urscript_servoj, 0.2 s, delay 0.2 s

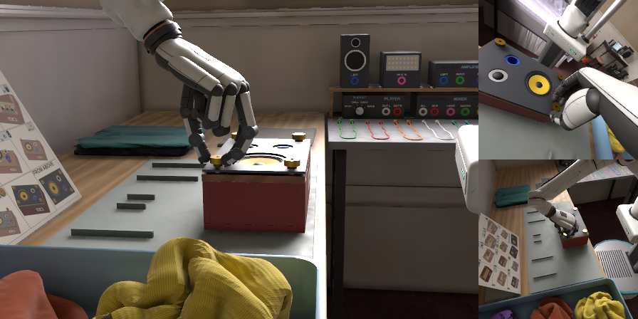R joints -11 45 74 -33 119 150, 574 107 138, 1 1 -100, -100 2 -1, 23, tips 20 45 176, 34 90 178, 9 89 177, -14 61 79, -31 59 72. Torso joints 515. Base. Camera 257 999 347, 29 -93 -23, -96 -29 -2
servoj([-0.1874, 0.7899, 1.2897, -0.5736, 2.0812, 2.6155])
rq_move(212)
set_thumb([0.020, 0.045, 0.176])
set_index([0.034, 0.090, 0.178])
set_middle([0.009, 0.089, 0.177])
set_ring([-0.014, 0.061, 0.079])
set_little([-0.031, 0.059, 0.072])
set_torso([0.515])
set_base([0.000, 0.000, 0.0000])

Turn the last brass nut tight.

servoj([-0.3616, 0.7037, 1.4397, -0.9026, 1.9293, 2.1203])
rq_move(211)
set_thumb([0.021, 0.044, 0.176])
set_ring([-0.014, 0.060, 0.083])
set_little([-0.031, 0.058, 0.076])
set_base([0.000, 0.000, -0.0001])
